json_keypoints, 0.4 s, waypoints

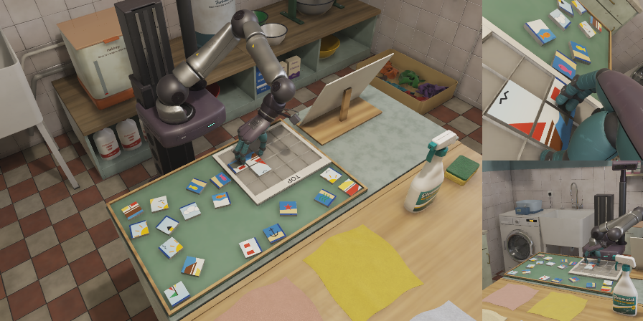R 439 78 39, 0 -11 -99, -2 -99 11, 58, tips 15 10 124, 24 83 126, 7 83 126, -10 42 59, -22 41 54. Base. Camera 1216 -446 950, -60 37 -70, 57 82 -5
{"arm": {"points": [439.9, 91.4, 158.6, 440.2, 116.6, 34.9, 438.6, 39.2, 43.7], "thumb": [15.0, 10.3, 124.5], "index": [24.1, 83.2, 125.7], "middle": [6.5, 83.3, 125.5], "ring": [-10.1, 41.7, 59.2], "little": [-21.9, 40.6, 53.8]}, "base": [0.0, 0.0, 0.000]}

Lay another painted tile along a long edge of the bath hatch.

{"arm": {"points": [440.3, 89.7, 172.5, 440.6, 115.1, 48.8, 439.0, 37.3, 57.6], "thumb": [15.1, 9.7, 124.5], "index": [24.1, 83.0, 125.7], "middle": [6.5, 83.2, 125.6], "ring": [-10.1, 41.3, 64.1], "little": [-21.6, 40.0, 57.8]}, "base": [-0.1, -0.1, 0.000]}
